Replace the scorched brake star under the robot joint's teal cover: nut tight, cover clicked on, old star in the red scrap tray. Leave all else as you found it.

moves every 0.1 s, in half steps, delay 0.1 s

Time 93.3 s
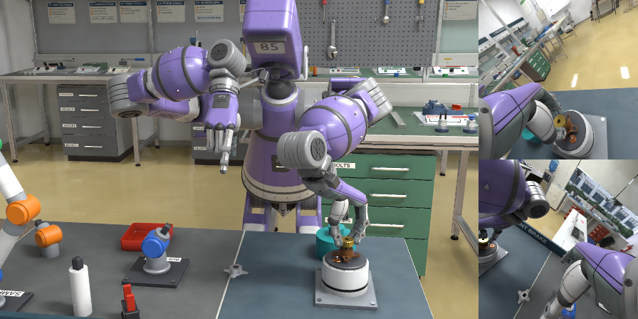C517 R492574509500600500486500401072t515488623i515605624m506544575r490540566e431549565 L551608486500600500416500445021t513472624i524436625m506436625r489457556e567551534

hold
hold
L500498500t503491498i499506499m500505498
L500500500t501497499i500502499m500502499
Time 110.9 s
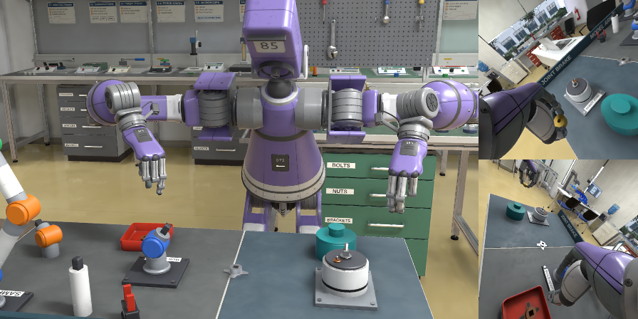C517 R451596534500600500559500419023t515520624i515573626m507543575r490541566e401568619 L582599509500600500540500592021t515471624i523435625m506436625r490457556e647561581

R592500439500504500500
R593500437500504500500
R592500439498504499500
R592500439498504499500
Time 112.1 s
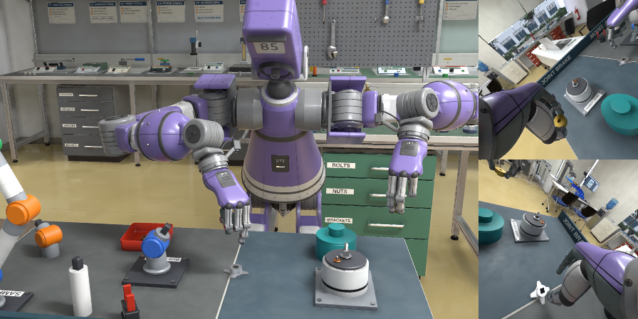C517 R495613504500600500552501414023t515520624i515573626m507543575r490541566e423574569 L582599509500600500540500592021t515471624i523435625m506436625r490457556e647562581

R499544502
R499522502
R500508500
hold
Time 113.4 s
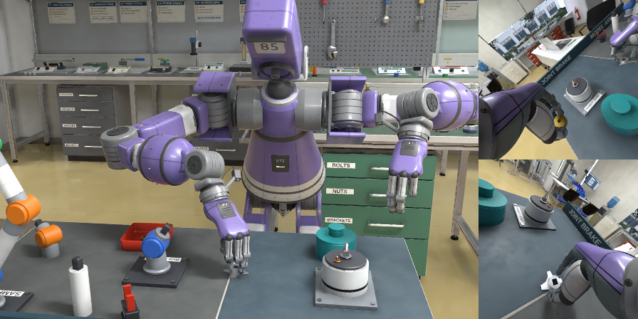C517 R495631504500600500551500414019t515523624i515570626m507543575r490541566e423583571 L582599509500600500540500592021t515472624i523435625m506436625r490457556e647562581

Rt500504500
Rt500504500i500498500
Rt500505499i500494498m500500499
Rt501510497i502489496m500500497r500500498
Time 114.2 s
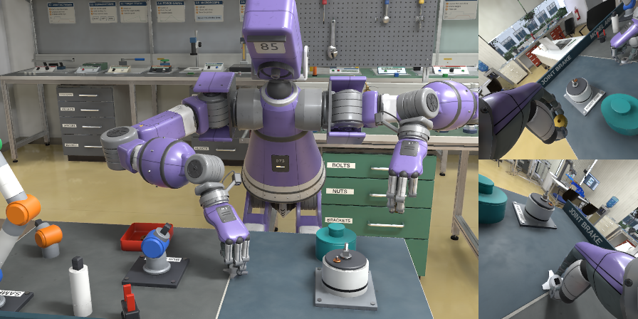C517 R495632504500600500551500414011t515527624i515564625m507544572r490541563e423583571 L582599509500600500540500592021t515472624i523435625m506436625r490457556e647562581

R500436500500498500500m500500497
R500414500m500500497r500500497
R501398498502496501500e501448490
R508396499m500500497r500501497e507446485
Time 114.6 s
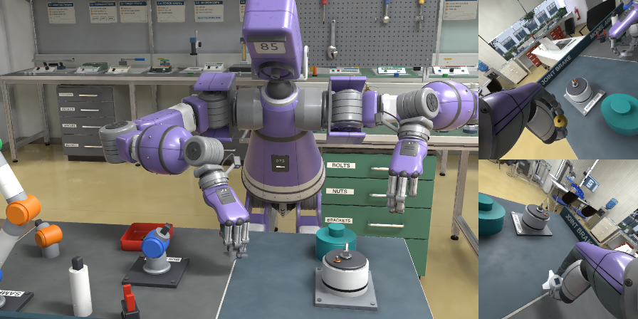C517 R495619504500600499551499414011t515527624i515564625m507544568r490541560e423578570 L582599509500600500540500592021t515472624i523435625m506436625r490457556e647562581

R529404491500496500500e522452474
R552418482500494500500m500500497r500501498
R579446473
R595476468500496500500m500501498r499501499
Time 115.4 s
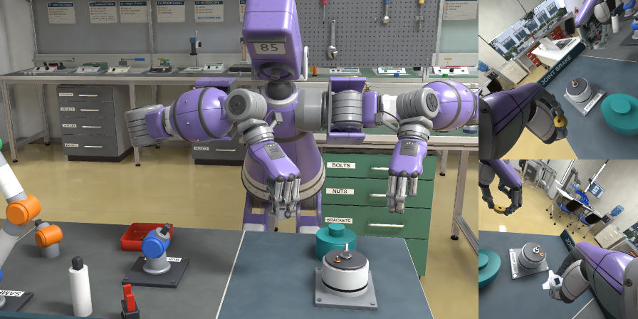C517 R523596495500600501557501418012t515527624i515564625m507545563r489543556e446565552 L582599509500600500540500592021t515472624i523435625m506436625r490457556e647562581

R601502465498496499500
R597502467497496500500
R572518474497496500500
R546536484
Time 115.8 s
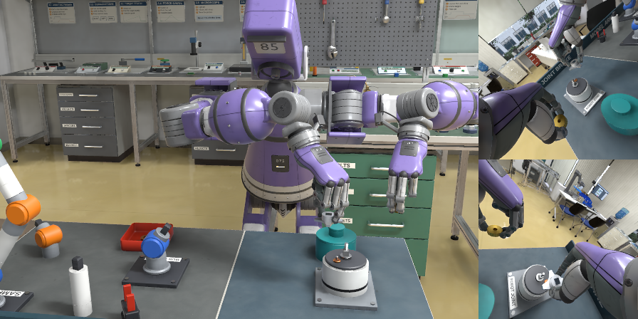C517 R545596488500600501559501419012t515527624i515564625m507545563r489543556e468563546 L582599508500600500540500592021t515472624i523435625m506436625r490457556e647562581

R519542493
R505538497
R500522500498498499500
Lt499488497
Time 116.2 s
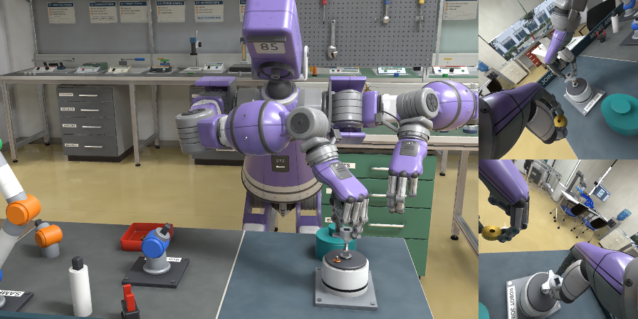C517 R551604485500600500560500420012t515528624i515564625m507545563r489543556e474567545 L582599509500600500540500592021t515472624i523435625m506436625r490457556e647562581

hold
R500500500
hold
R500502497
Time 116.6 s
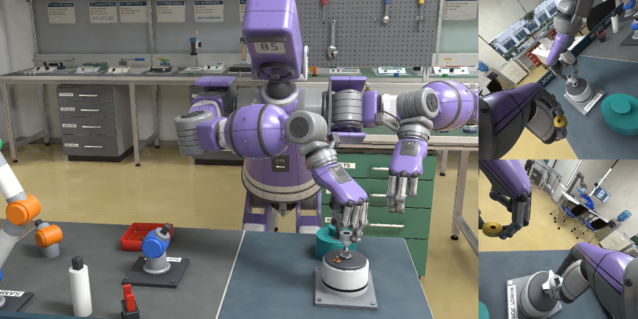C517 R551605486500600500561500421012t515527624i515564625m507545563r489543556e474568545 L582599509500600500540500592021t514472624i523435625m506436625r490457556e647562581

R500504497
R501508498
R500508500
R500508500
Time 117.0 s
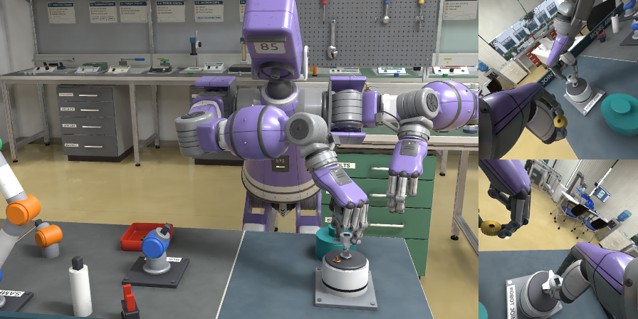C517 R551606485500600500561500421012t515527624i515564625m507545563r489543556e474569545 L582599509500600500540500592021t514472624i523435625m506436625r490457556e647562581

R500508500
R500510500e501500498
R500510500e497496500 Lt501487497m500506498
R500508500
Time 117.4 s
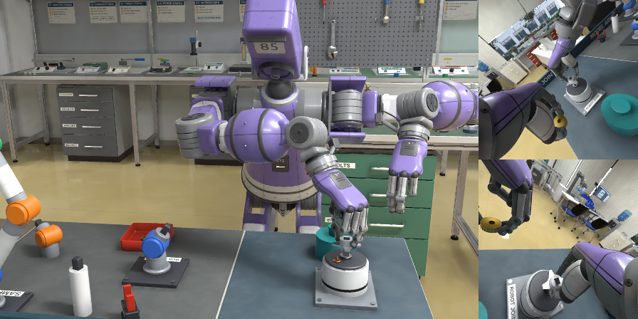C517 R551608485500600500561500421012t515527624i515564625m507545563r489543556e474569545 L582599509500600500540500592021t514472624i523435625m506436625r490457556e647562581

R500508500
R500508500
R500510500
R500510500
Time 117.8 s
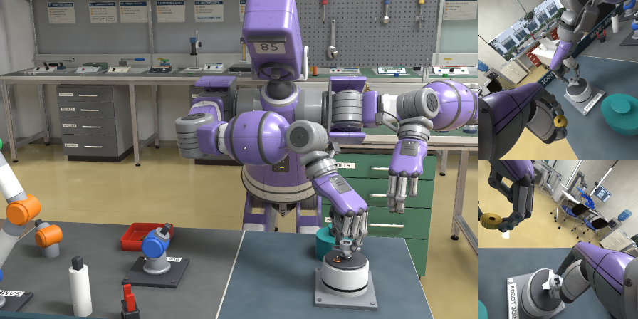C517 R551610485500600500561500421012t515527624i515564625m507545563r489543556e473570545 L582599509500600500540500592021t514472624i523435625m506436625r490457556e647562581

R500510500
R500512500
R500508500
R500508500
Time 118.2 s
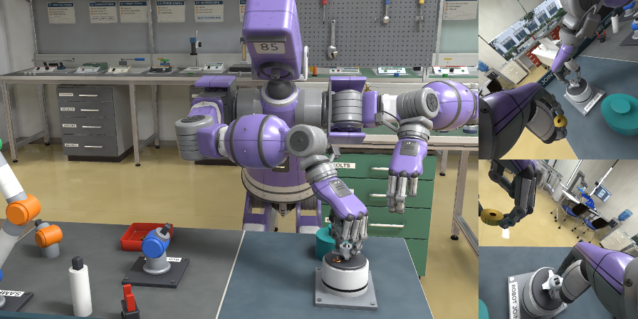C517 R551612485500600500561500421012t515527624i515563625m507545563r489543556e473571545 L582599509500600500540500592021t514472624i523435625m506436625r490457556e647562581

R498508499
R498506499
hold
hold
Rt500508498i501493498
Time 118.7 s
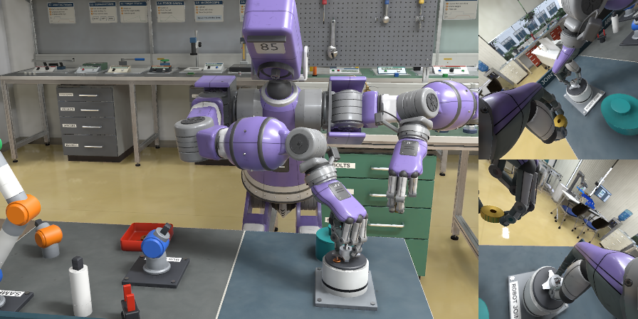C517 R551613485500600500561500421013t515526624i515565626m507545563r489543556e473572545 L582599509500600500540500592021t514472624i523435625m506436625r490457556e647562581

Rt500501500i500500501
Rt500499500i500501500
R500502500t500498500i500502500
R500490500t500498500i500502499
R500474500t500497500i500503500
R500450500500504500500t500495500i500506500m500499504r500499504 Lt502487496
R500432500500510500500t500497500m500498507r500499505 L498500499
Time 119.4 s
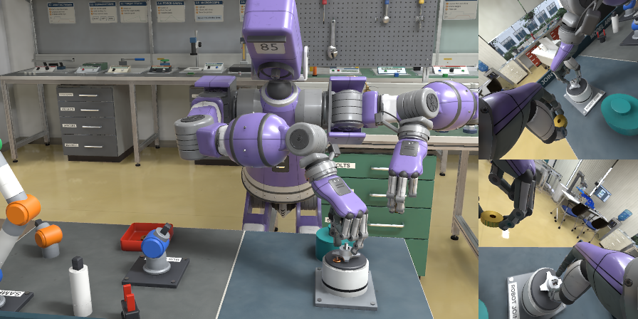C517 R551610485500600500560500420017t515524624i515567625m507545563r489543556e473570545 L582599508500600500540500592021t514472624i523435625m506436625r490457556e647562581

R496416502500516500500m500498508r501499505 L490500494500494500500
R489404504500520500500m499500506r501499505e505438504 L480502486500486500500
R463414513500522500500m499501504r501499505 L465504476500476500500
R436438522500524500500m499501503r500499504 L456506468500470500500
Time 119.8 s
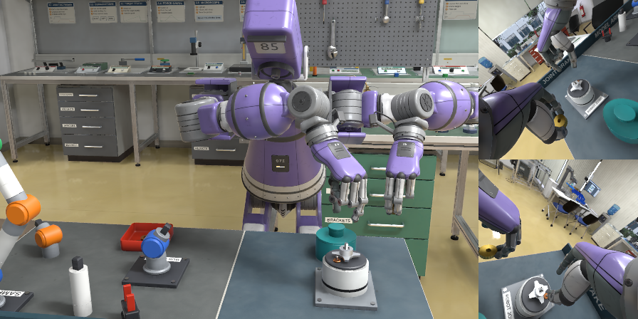C517 R549591486500600499550500413021t515521624i515572626m506543572r490541563e474560545 L579600506500600500533500594021t515471624i523435625m506436625r490457556e646560578

R416466528500524500500m500500502 L447506463500466500500e457470434
R405486534502522501500 L444504460500462500500e446462430
R401498536502518501500 L446504462500462500500
R398500536502518501500 L444504460500462500500
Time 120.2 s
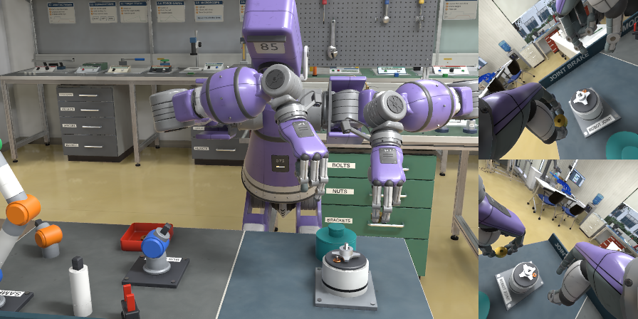C517 R531584492500600499534499406022t515521624i515572626m506543574r490540566e459555549 L568601498500600501507499600021t515471624i523435625m506436625r490457556e637554564

R399502535503520500500e414502537 L446504462498464499500
R399502535501520498500e417500542 L446506462498464499500
R402500535500518500500e424498546 L449506464499466502500
R412500532502516501500 L457506471499470502500
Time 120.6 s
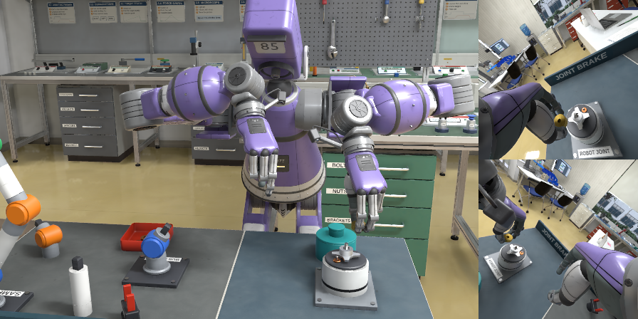C517 R511584499501600499522499402022t515521624i515572626m506543574r490540566e440556557 L558602491500600500483500599021t515471624i523435625m506436625r490457556e621549550

R434500525502512501500 L473510479500480500500
R457502516502508501500 L485514487500482500500
R481500507502504501500 L494512495500456500500t500488497
L498504499498422499500e432494471
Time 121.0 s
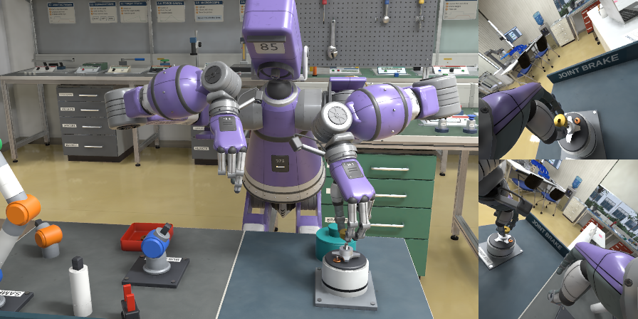C517 R496584505500600500512500401022t515521624i515572626m506543574r490540566e429557564 L551605486499600501462499592021t515471624i523435625m506436625r490457556e610549543

L500500500498406499500
L499500502500404500500e411488474
L499500502501402498500e405472485
L500496500501402498500e404470492
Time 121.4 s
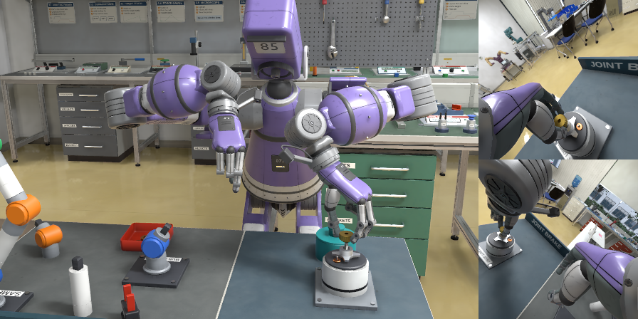C517 R496584505500600500512500401022t515521624i515572626m506543574r490540566e429557565 L551605486499600500411499547021t515472624i523435625m506436625r490457556e595548537

L500498500500402500500e413488494
R500500500 L501498498498402499500e421510493
L501498498498404499500
L502500501500410500500e431524494
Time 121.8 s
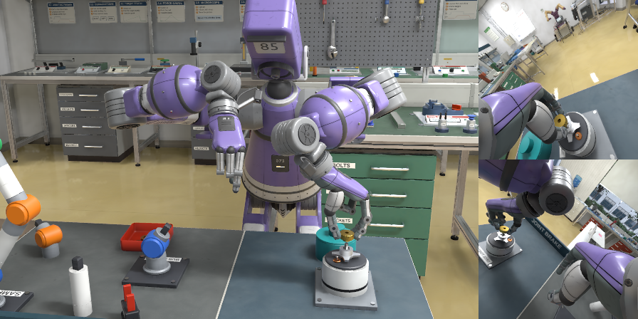C517 R496584505500600500512500401022t515521624i515572626m506543574r490540566e429557565 L551605486500600500403500475021t515472624i523435625m506436625r490457556e576545535

L500500500500444500500
hold
L500502500500498500500
L501500498
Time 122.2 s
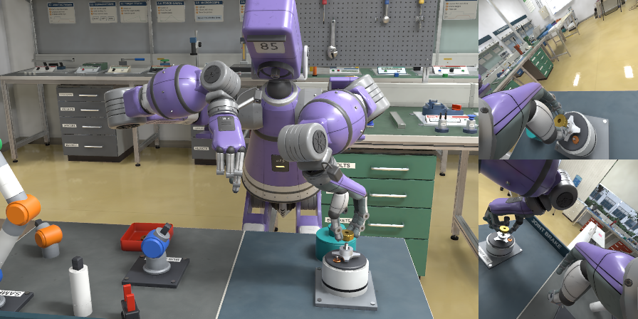C517 R496584505500600500512500401022t515521624i515572626m506543574r490540566e429557565 L551605486500600500417500444021t515472624i523435625m506436625r490457556e566549535

hold
hold
L502504501
L503506503
L502508501
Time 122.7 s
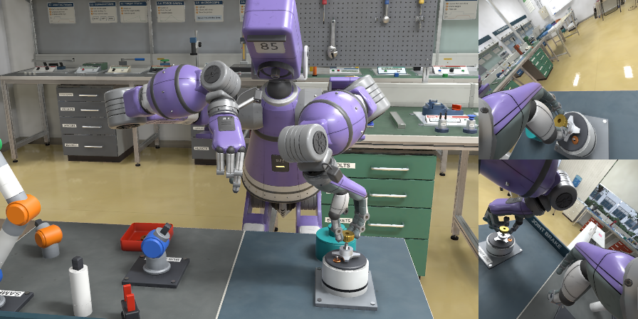C517 R496584505500600500512500401022t515521624i515572626m506543574r490540566e429557565 L551605486500600500417500444021t515472624i523435625m506436625r490457556e566549535

L500508500
L500510500
L500510500e499500502
L500510500e496498502
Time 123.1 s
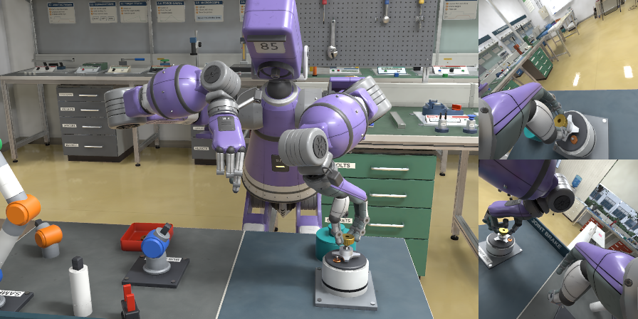C517 R496584505500600500512500401022t515521624i515572626m506543574r490540566e429557565 L551607486500600500417500444021t515472624i523435625m506436625r490457556e567550534

L500508500
hold
L502504501
L500500500
hold
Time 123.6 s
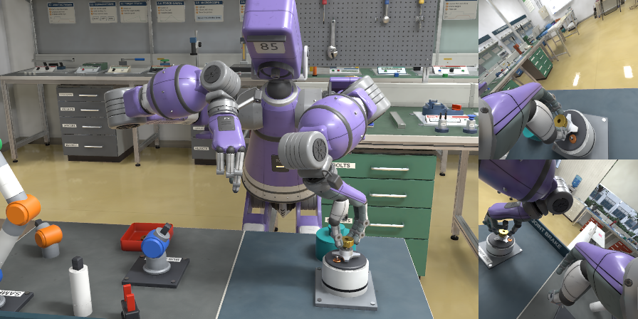C517 R496584505500600500512500401022t515521624i515572626m506543574r490540566e429557565 L551608486500600500417500444021t515472624i523436625m506437625r490457556e566549535

R500498500
hold
hold
hold
L502500501500546500500t500485496m500507497
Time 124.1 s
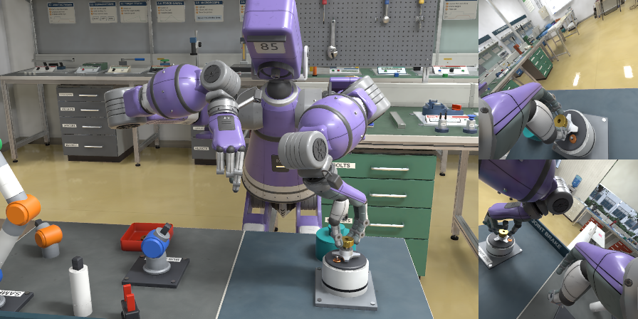C517 R496584505500600500512500401022t515521624i515572626m506543574r490540566e429557565 L551608486500600500417500444021t515472624i523436625m506437625r490457556e566550534

L503500500500592500500t500484496i499506498
L502502501500610500500
L500500500500608500500
L500502500502610501500e589480516
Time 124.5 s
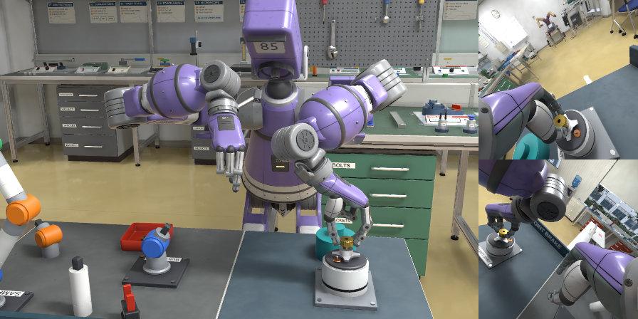C517 R496584505500600500512500401022t515521624i515572626m506543574r490540566e429557565 L551608486500600500400500504020t515472624i523436625m506437625r490457556e575541537

L502502501502614501500e607508513
L502500501500612500500
L500502500500610500500e607520526
L500502500500610500500e607538528
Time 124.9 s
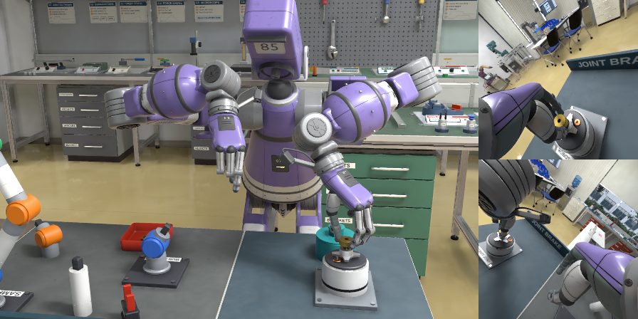C517 R496584505500600500512500401022t515521624i515572626m506543574r490540566e429557565 L551608486500600500436500577020t515471624i523435625m506437625r490457556e596540540

L501502498502612501500
L503502500502606501500
L502502501499606502500e568526537
L500502500499598502500
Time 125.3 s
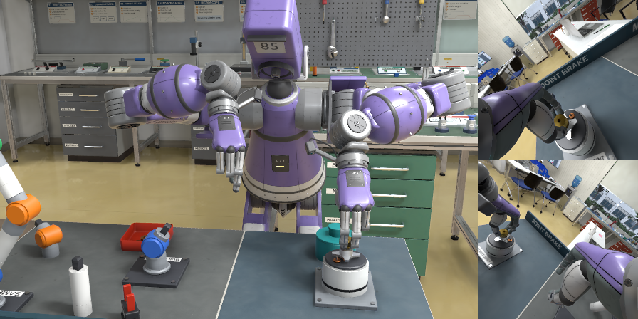C517 R496584505500600500512500401022t515521624i515572626m506543574r490540566e429557565 L551608486500600500512499599020t515471624i523435625m506436625r490457556e617547547

R500500500 L500502500502588501500
L500502500502584501500
L500502500500584500500
L500502500500584500500e496554483
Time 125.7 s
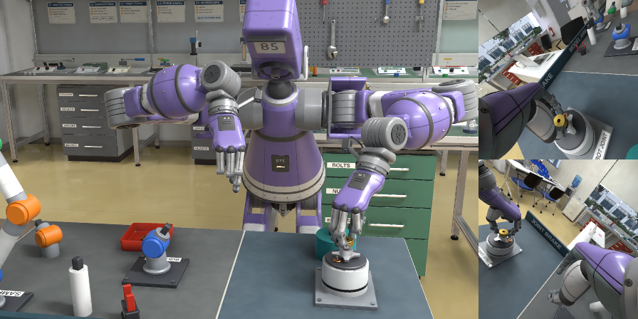C517 R496584505500600500512500401022t515521624i515572626m506543574r490540566e429557565 L551608486500600501571500571020t514471624i523435625m506436625r490457556e624553551

Re498502499 L500502500500588500500t500493498i500504499m500504498e478570471
L500504500500600500500t500499500i500500501m500500501
L499502502499584502500t500501500i500499500m500499500
L499500502500546500500t500502500i500498500m500498500
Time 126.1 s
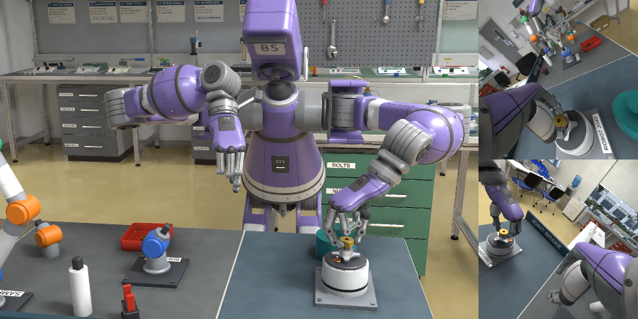C517 R496584505500600500512500401022t515521624i515572626m506543574r490540566e429557565 L551608486499600500599501511022t515472624i524434625m506435625r490457556e620564546

L500500500500490497500t500501500i500497500m500497500
L500498500500436497500t500502500i500497500m500497500
L503500500500408500500t500506500i500495500m500494500r500501504
L502500501500406500500t500505500i500497500r500501505
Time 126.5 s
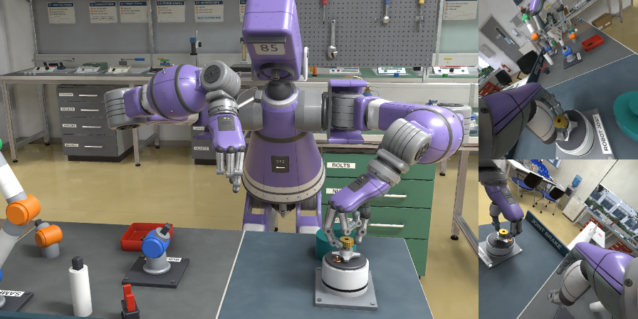C517 R496584505500600500512500401022t515521624i515572626m506543574r490540566e429557565 L551608486500600500595499531028t515474625i524431625m506432625r490457556e620565546

L499498502500410500500r500501505e522466521
L497498500499410502500i500499500m501499500r500501505
L498500499499408502500r500501505e493466499
L500502500500406500500r500501504
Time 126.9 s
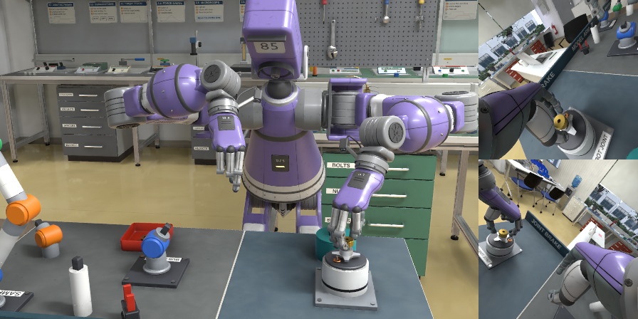C517 R496584505500600500512500401022t515521624i515572626m506543574r490540566e429556565 L551608486500600500555500583036t514479624i524428625m506428625r490459563e625559551

L498498499500396500500e455470472
L498502499500390500500
L500498497500386500500e417474455
L500496497500386500500
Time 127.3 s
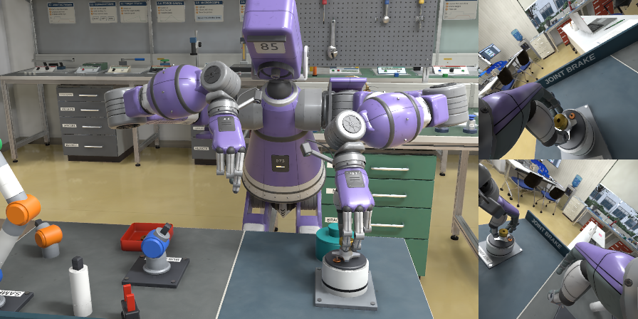C517 R496584505500600500512500401022t515521624i515572626m506543574r490540566e429557565 L551609486499600500481500598036t514479624i524428625m507428625r490460566e617553546

L500500500501388498500
L499502502503390497500e401496465
L499502502503390497500e396476477
L499500502501388498500e394464488
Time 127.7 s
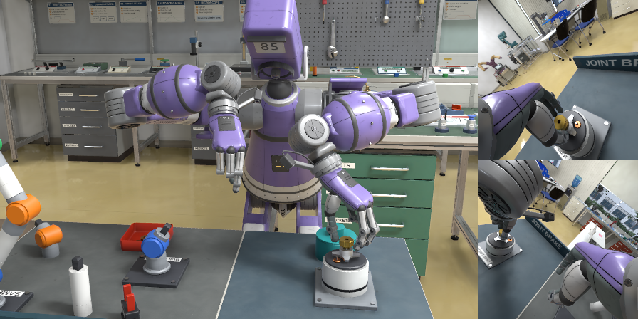C517 R496584505500600500512500401022t515521624i515572626m506543574r490540566e429557565 L551609486499600500415499553036t514479624i524428625m507428625r490460566e597551537

L499498502501386498500e396474495
L500498500500386500500t501494500i500504500m500505500e404502492
L498498499500390500500i500510500
L500500500501410498500i500507500m500505500e436532498
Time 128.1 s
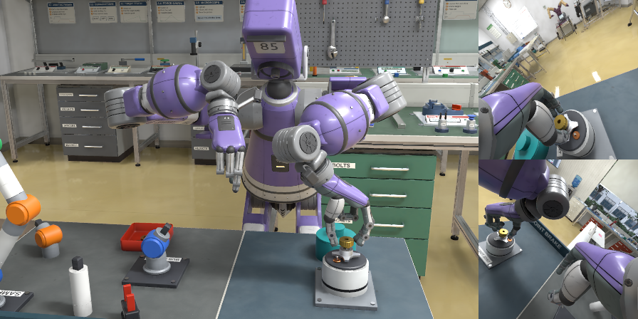C517 R495584505500600500512500401022t515521624i515572626m506543574r490540566e429556565 L551608486500600500404500471031t515477625i524430625m507430625r490460566e576547535

L500502500500454500500t500495500m500505500
L500498500t500499500m500502500
L502500501500500500500t500494498i499503499m500502499
Lt501490497i499506499m500503498r500500497
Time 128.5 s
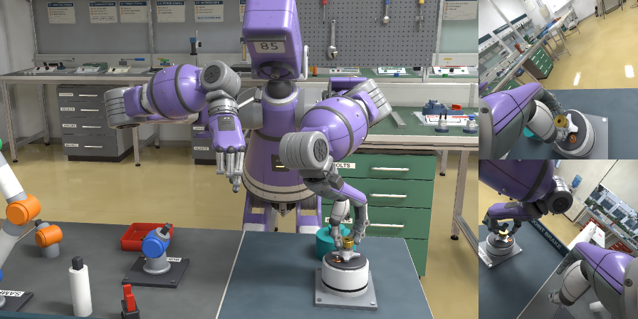C517 R496584505500600500512500401022t515521624i515572626m506543574r490540566e429556565 L551608486500600500417500444024t515474625i524435625m507435625r490460566e567551534

Lt501488497m499504498
L500500500500522500500t501488497i499506498r500500497
L500500500500564500500i499506498m500504499r500500497
L500498500500596500500e555444516
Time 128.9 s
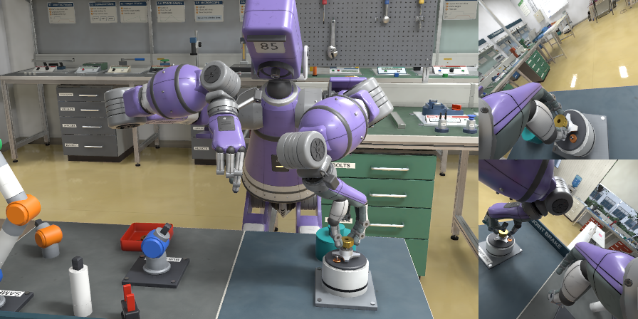C517 R496584505500600500512500401022t515521624i515572626m506543574r490540566e429556565 L551608486500600500411500454021t515472624i524436625m506436624r490460563e568550534

L500498500499610502500t501488497i499507499m500504499r500500497
L502500501500612500500t501486496i499508498m500505498r500499497
L502500501500610500500t501484496i499509498m500506498e588480517
L500500500502610501500t501483495r500499497e602506516
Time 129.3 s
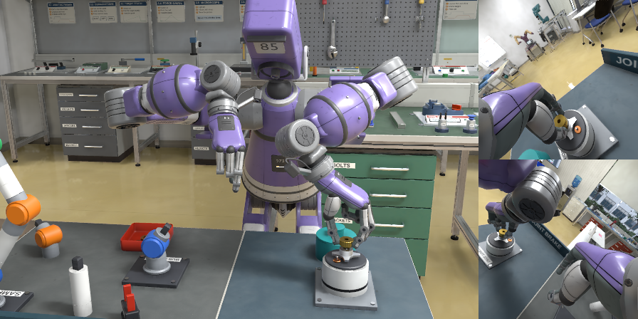C517 R496584505500600500512500401022t515521624i515572626m506543574r490540566e429557565 L551608486500600500406500533021t515472624i524436625m506436625r490459559e582540538

L500500500502610501500
L500500500499610502500r500499498e610528528
L500500500499612502500
L502500501502612501500
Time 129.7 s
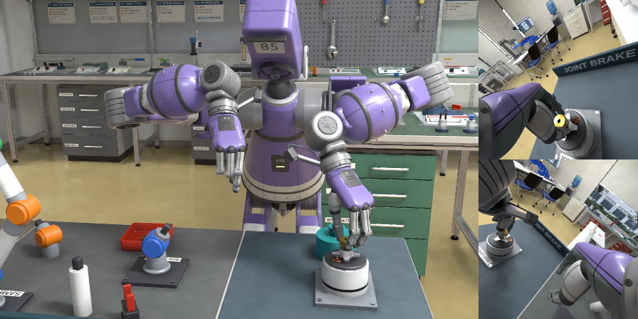C517 R496584505500600500512500401022t515521624i515572626m506543574r490540566e429557565 L551608486500600500461500592020t515472624i524436626m506436625r490458556e604542542

L500500500500608500500
L500500500500604500500e561526534
L500500500502594501500
L500500500502586501500
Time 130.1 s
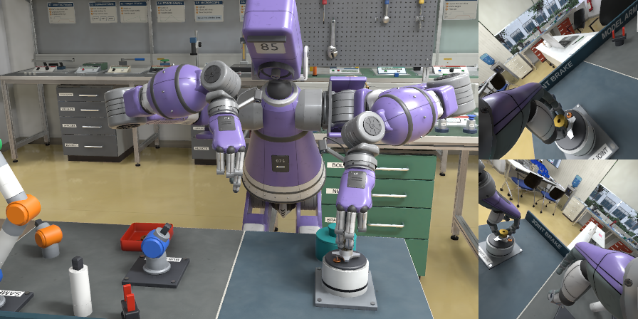C517 R496584505500600500512500401022t515521624i515572626m506543574r490540566e429557565 L551608486501600500537500593020t515471624i524436626m506436625r490458556e621549550

L500500500500582503500
L500500500499582502500
Re498500499 L500500500500586500500t501488497i499507498m500505498r500499500e488558480
L500500500501594498500t500495499i499503499m500502499e468570467
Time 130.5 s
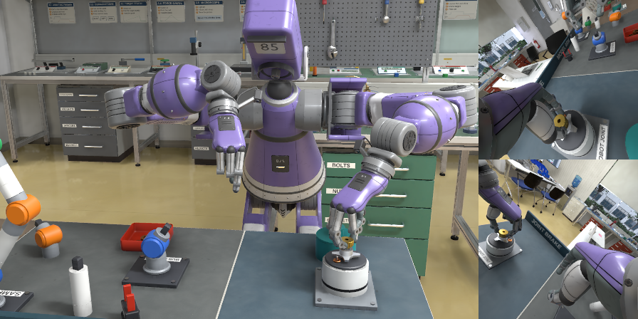C517 R496584505500600500512500401022t515521624i515572626m506543574r490540566e429557565 L551608486500600500584500554020t515471624i524436626m506436625r490458556e624556551

L500500500500600500500t500501500i500499500m500499500r500501500
L500500500499572502500i500499500m500499500r500501500
L500500500499524502500t500502500i500498500m500498500
L500500500498466499500t500502500i500498500m500497500
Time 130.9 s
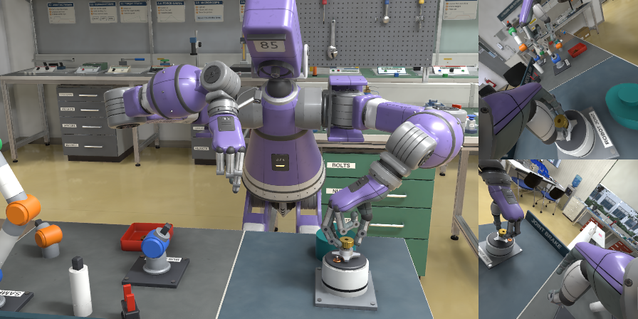C517 R495584505500600500512500401022t515521624i515572626m506543574r490540566e429556565 L551608486499600501600501501024t515473624i524434626m506434625r490458556e616566543

L502500501500420497500t500505500i500494500m500495500r500500501
L502498501500404500500t500505500i500494500m500495500r500501505e551468539
L499498502500408500500t500503500r500502506
L497500500500410500500r500502506
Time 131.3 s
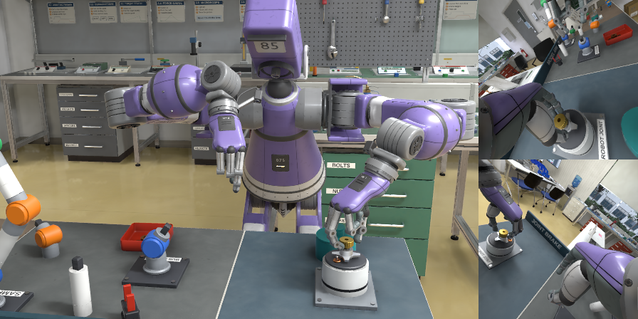C517 R496584505500600500512500401022t515521624i515572626m506543574r490540566e429557565 L551609486500600500584499554034t515478624i524429626m507429625r490459559e623563549

L498498499499412502500r500501505
L500500500499408502500r500500504e488470495
L500500500500402500500
L498500499500394500500e445472466
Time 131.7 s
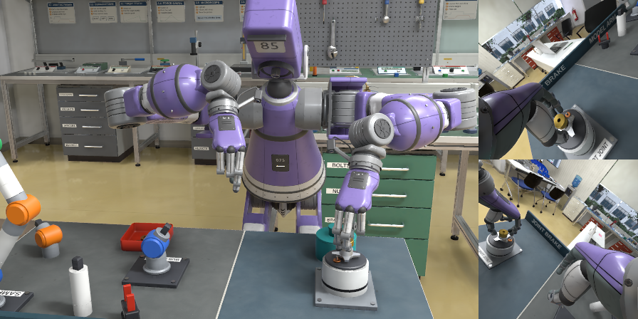C517 R496584505500600500512500401022t515521624i515572626m506543574r490540566e429556565 L551608486500600500533500594035t515478624i524427626m507428625r490460565e624557550

L498502499500390500500
L498498499500388500500e413480454
L498498499501388498500
L500500500501388498500e400496460
